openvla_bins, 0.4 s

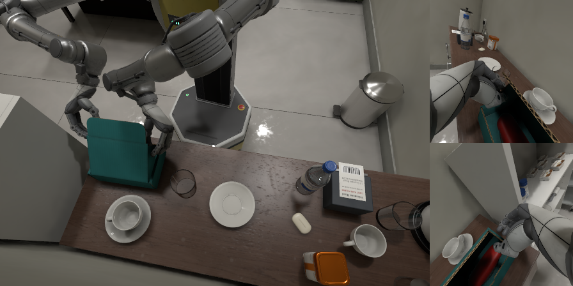R -396 -38 754, 41 88 23, -91 40 10, 28, tips 15 29 134, 24 73 135, 6 73 135, -12 73 131. L -200 26 747, -29 92 26, -92 -35 18, 0, tips 17 -43 134, 25 -58 135, 7 -57 134, -11 -55 131. Base. Camera 801, -3 -42 -91

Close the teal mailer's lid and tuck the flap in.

138 80 93 194 145 127 73 128 128 128 128 128 128 128 128 128 128 128 128 128 127 129 127 131 118 0 128 128 128 128 128 128 128 128 128 128 128 128 128 128 128
